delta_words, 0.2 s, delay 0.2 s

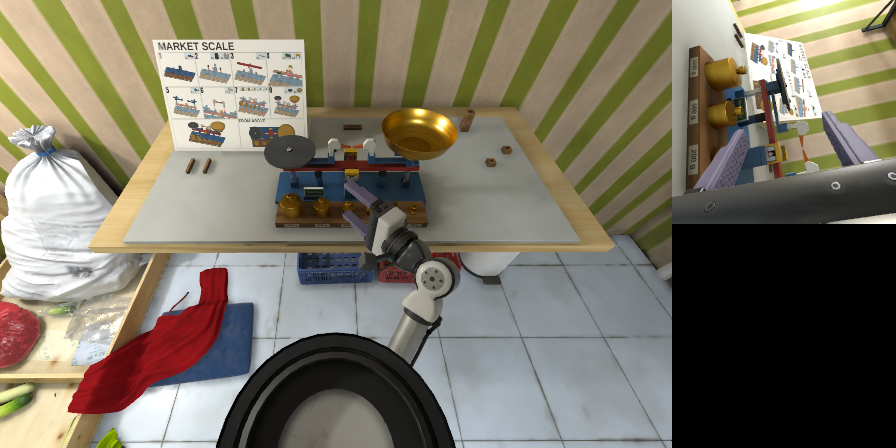R 30 439 399, -65 -1 76, 1 -100 -1, 80. Base. Head 0 52. Camera 585, 0 79 61, 100 0 0

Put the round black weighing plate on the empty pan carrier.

done
